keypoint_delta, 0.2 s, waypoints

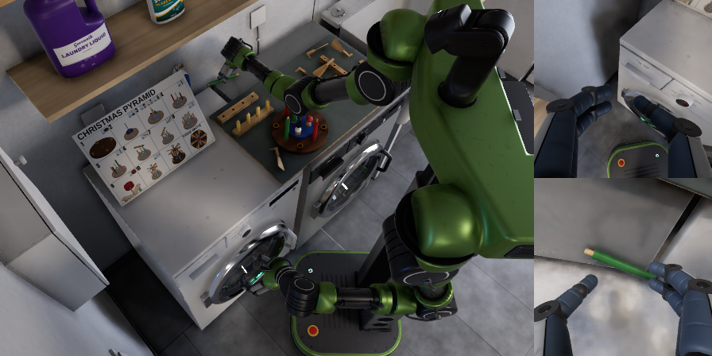R -141 1294 1271, -32 93 16, -45 0 -89, 64, tips 0 -41 145, 12 40 146, -12 40 147. L -38 1223 397, -69 71 16, 23 0 97, 26, tips 0 22 145, 12 -21 147, -12 -21 146. Base. Camera 2198, 1 86 51, 100 -1 0

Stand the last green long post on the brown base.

R497508504502501504498501496t500499500i500500500m500501500 L500500500499500496501500504t500500500i500501500m500501500 B500500500
